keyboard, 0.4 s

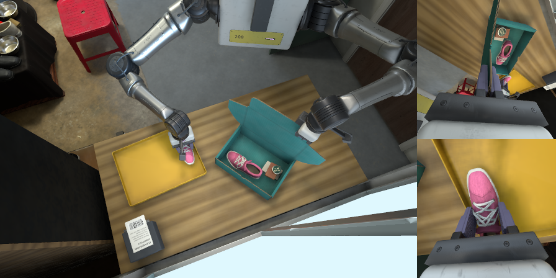R -118 1058 358, 6 98 -19, -95 0 -30, 45. L 294 801 313, -8 100 6, -59 0 -81, 2. Base. Camera 1111, -1 94 35, 100 2 0

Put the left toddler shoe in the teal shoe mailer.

R> d18 r69 s2 q7 x8 L> x2
